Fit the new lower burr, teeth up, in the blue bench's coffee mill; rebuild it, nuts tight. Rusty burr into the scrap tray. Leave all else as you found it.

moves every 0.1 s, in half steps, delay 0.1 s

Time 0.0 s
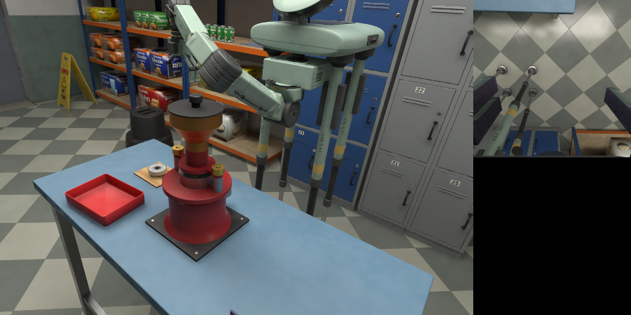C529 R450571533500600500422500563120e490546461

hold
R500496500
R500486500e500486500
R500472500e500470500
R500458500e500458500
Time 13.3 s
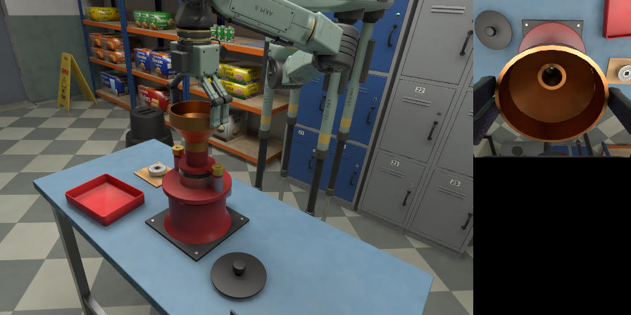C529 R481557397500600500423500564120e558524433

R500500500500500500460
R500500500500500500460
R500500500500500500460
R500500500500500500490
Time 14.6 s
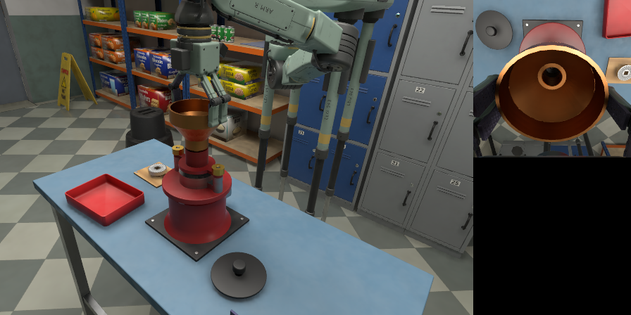C529 R481555397500600500423500564111e558524433

R544464479500490500500
R573488466500484500500
R590510457500480500500
R594530455500480500500
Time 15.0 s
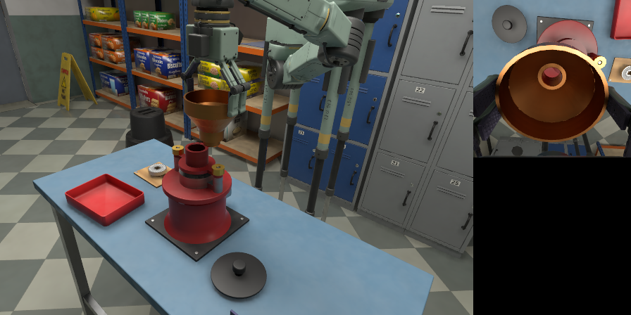C529 R492549392500600500418500557111e562521435

R590546457500482500500
R579564462500482500500
R567576469500482500500
R556586472500480498500e546536506
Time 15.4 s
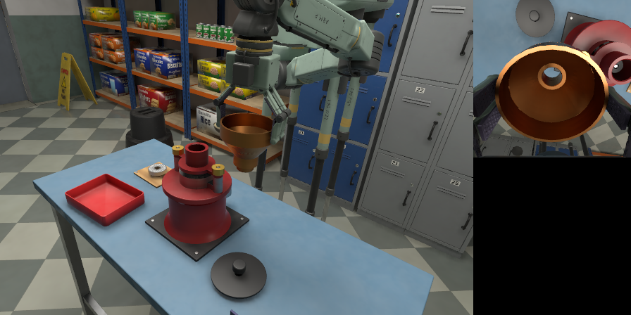C529 R509560383500600500411500545111e575527436

R550594476500480500500e542536505
R542598481500482500500e540546505
R533600485500482500500e532550502
R523602488500482500500
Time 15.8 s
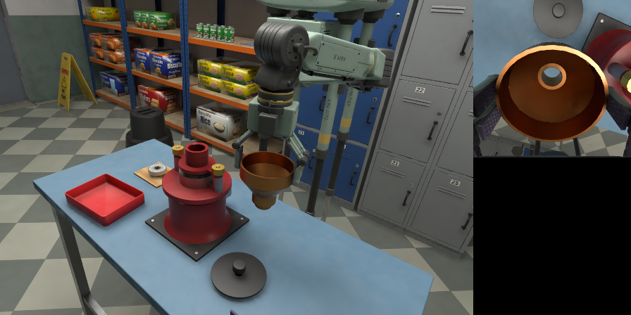C529 R519581379500600500405500533111e585536437

R519602491500482500500
R512594495500482500500
R508576497498486500500
R504548498
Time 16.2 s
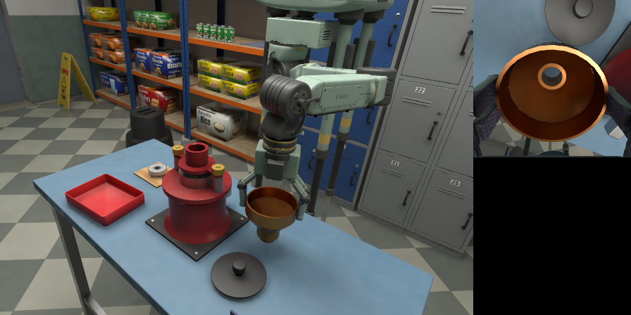C529 R523600377500600501402500521111e589546438

R502526500500498500510
R500510500
R500504500
hold
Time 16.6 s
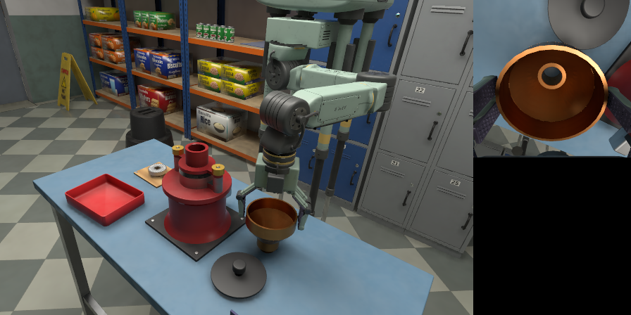C529 R523607377500600500402500518120e590550438

hold
hold
hold
R500486500
R500468500
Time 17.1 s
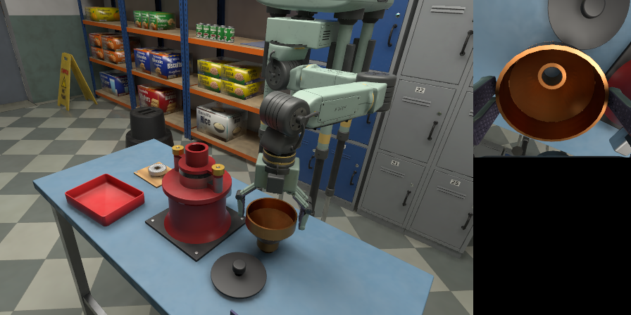C529 R523607377500600500402500518120e590550438

R500448500
R498436500500502500460
R496424502500512500460
R490418503500524500460
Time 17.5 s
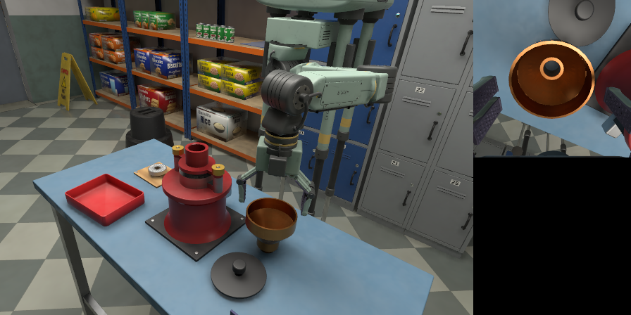C529 R523596377500600500402500519117e589545438

R484414505500530500460
R477420508500530500460
R465434511500530500460
R451448516500528500460
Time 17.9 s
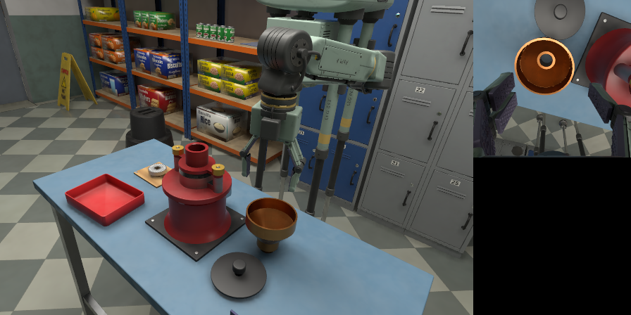C529 R519578378500600500408500540085e586537438

R436458519500528498460
R430464523500528498466
R424466524500530500500
R424470526500530502500
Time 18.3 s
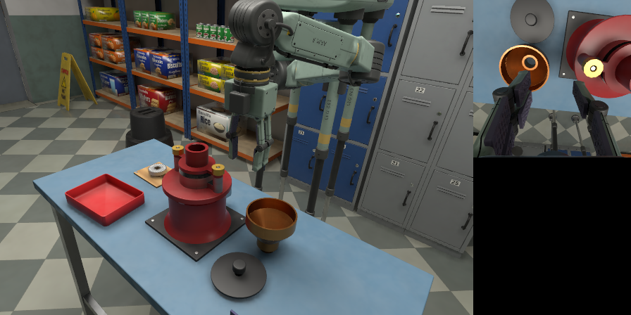C529 R506569382500600500418500558048e577532435

R438490521500526500500
R453514514500522500500
R475546508500514500500
R492566503
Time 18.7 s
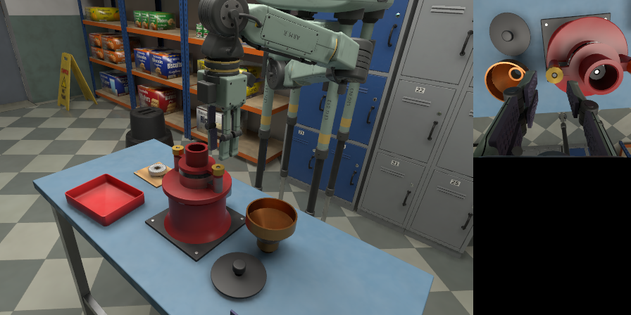C529 R493569386500600500430500572037e568531433

R500558500
R500534500
R500514500
hold
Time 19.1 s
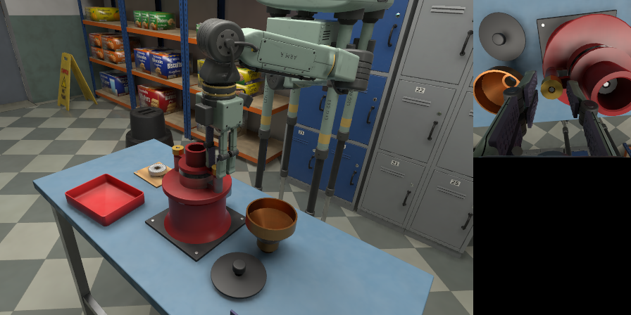C529 R493579387500600500431500572037e569536431

hold
R500500500500500500463
hold
hold
hold
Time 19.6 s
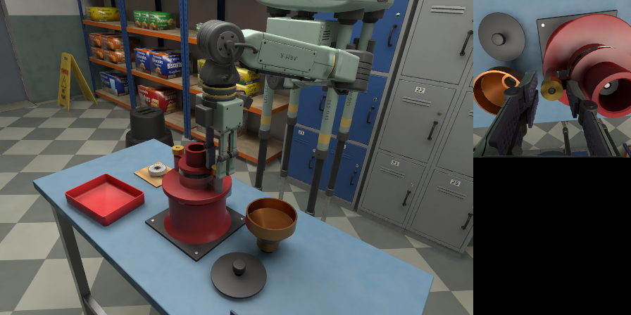C529 R493579386500600500431500572034e569537431

hold
hold
hold
hold
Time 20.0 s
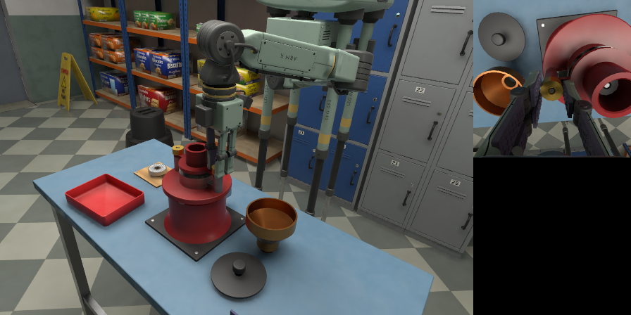C529 R493579386500600500431500572026e569537431

hold
hold
R500500500500452500500
R500500500500402500500
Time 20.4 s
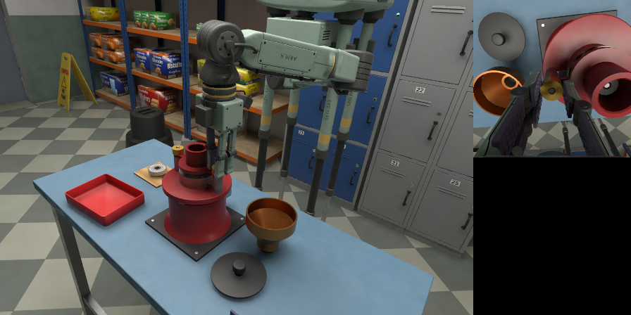C529 R493579386500600500431500572026e569537431

R502500500500380500500
R502500500500378500500
R502500500500378500500
R500500500500380500500
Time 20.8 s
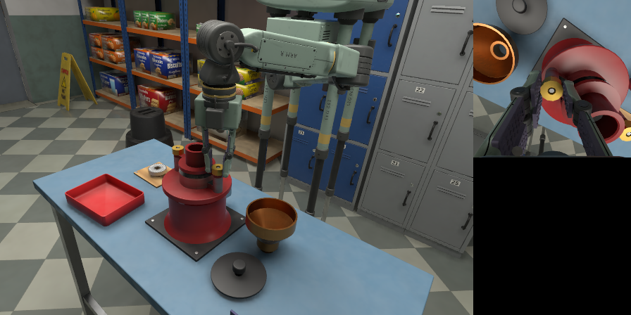C529 R493579386500600500400500503026e569533432

R500500502500378502500
R500500502500378502500
R500500502500378500500
R500500502500376500500
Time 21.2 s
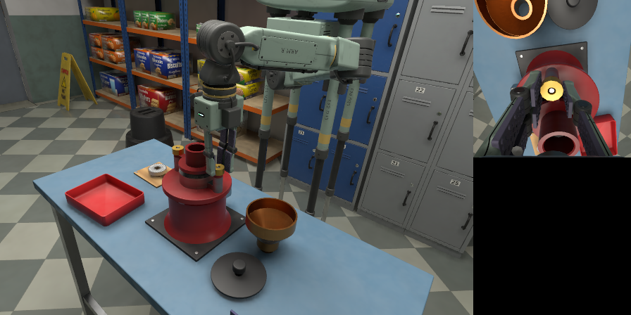C529 R493579386500600500433500425026e569530433

R500500502500380500500
R500500502500380500500e502486506
R500500502500378500500e502496502
R500500502500376500500
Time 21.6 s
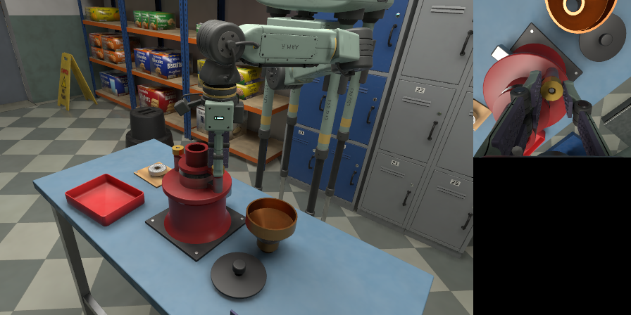C529 R493579386500600500515500401026e569526435

R500500502500378500500e502500500
R500500502500378500500e502502500
R500500502500378500500
R500500500500380500500e500504498
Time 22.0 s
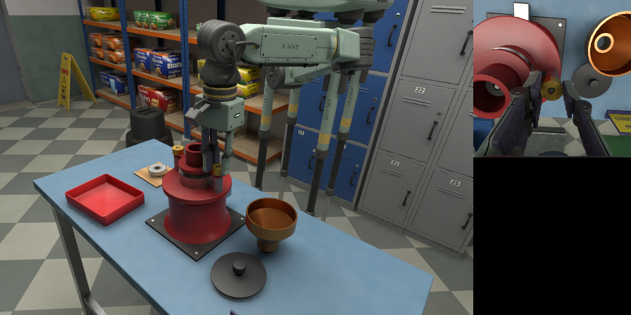C529 R493579386500600500587500450026e569525435

R500500500500378500500
R498500500500380500500e500498500
R498500500500380500500e500504498
R500500500500376500500
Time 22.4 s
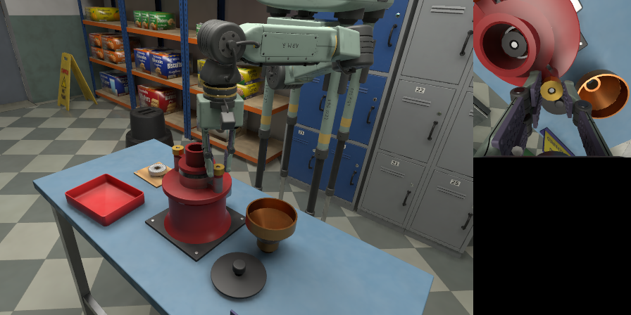C529 R493579386500600500594500534026e569524435

R500500500500378500500e502504500
R500500500500378500500e500506498
R500500500500376500500
R500500500500396500510
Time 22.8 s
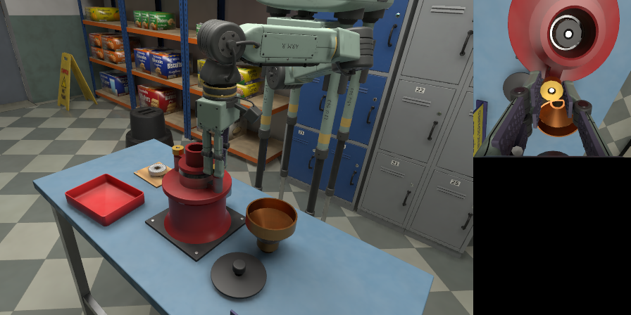C529 R493579386500600500533500595026e569525435

R500500500500476500508
R500498500500566500500
R500500500500614500500
R500500500500624500500
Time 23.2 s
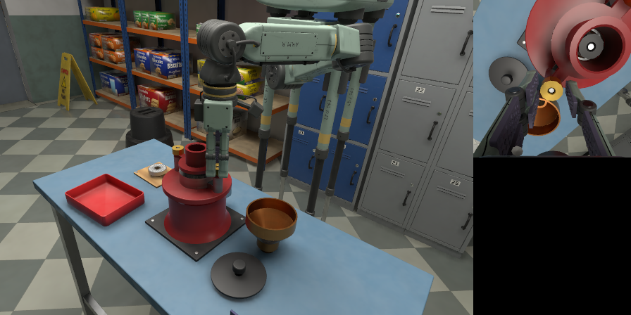C529 R493579386500600500503500600034e569524435

R500500500500624500500
R500500500500624500500
R500500500500626500500
R500500500498622500500
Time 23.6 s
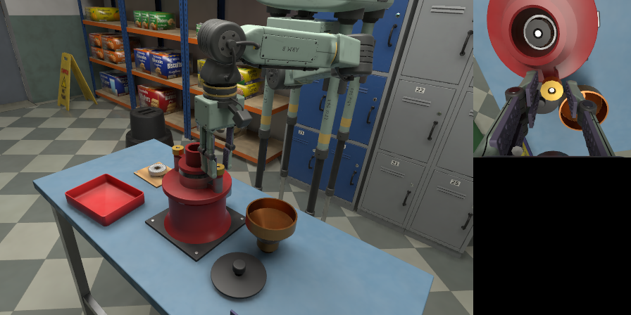C529 R493579387500600500586500551034e570529434

R500500500498622500500e501526492
R500500500500624500500
R500502500500624500500
R500502500500624500500
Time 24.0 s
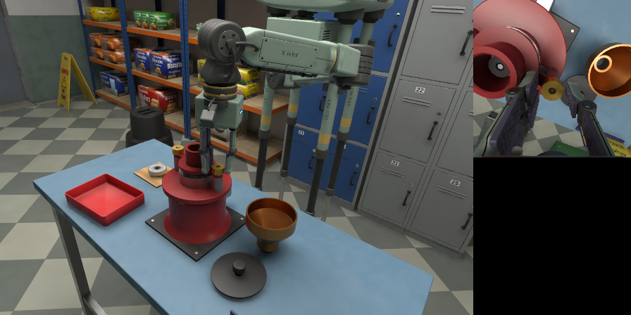C529 R493579386500600500594500466034e570534432

R500500500500624500500
R500500500500622500500e500492502
R500500500500622500500
R500498500498622500500
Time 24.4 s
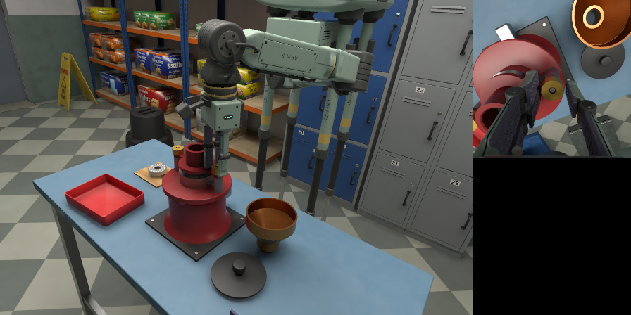C529 R493579386500600500532501405034e570536432

R500500500500624500500
R500502500500624500500e498496500
R500500500500622500500e500484504
R500498500500622500500
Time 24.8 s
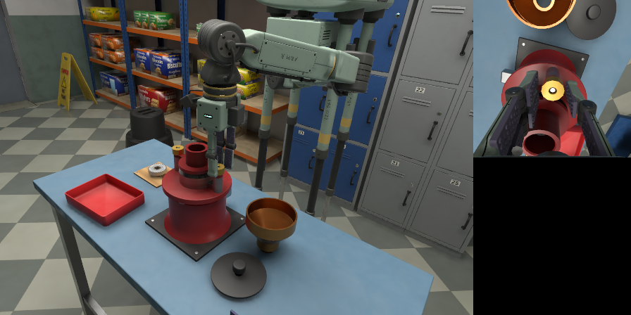C529 R493579386500600500446500416034e570536431

R500500500500622500500
R500502500500608500466
R500500500500522500500
R500500500500432500500
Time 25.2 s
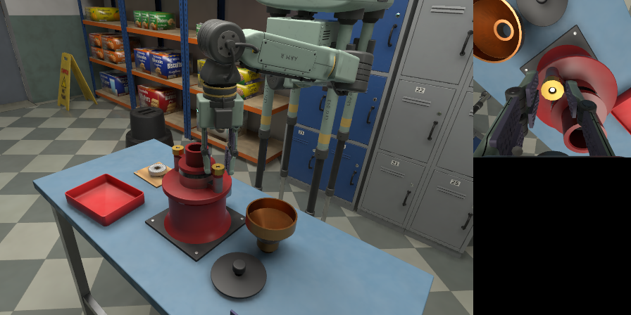C529 R493579386500600500401500485033e569537431

R500500498500386500500
R502500500500378500500
R502500500500376500500
R502500500500374498500
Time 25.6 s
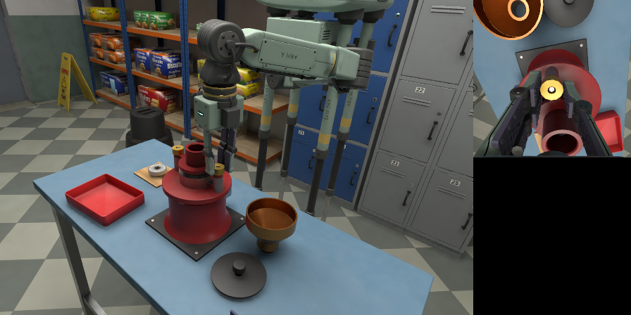C529 R493579386500600500429500429026e570535432

R502500500500376498500
R502500500500376500500
R502500500500378500500
R502500502500376500500
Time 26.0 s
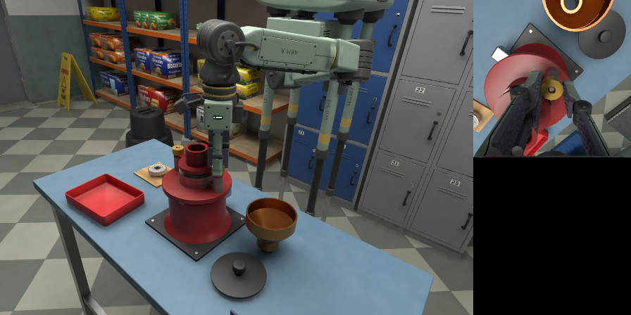C529 R493579386500600500512500401026e570531433

R502500502500378500500
R502500502502378500500
R502500502502376500500e498484506
R500500502502378500500e500498500
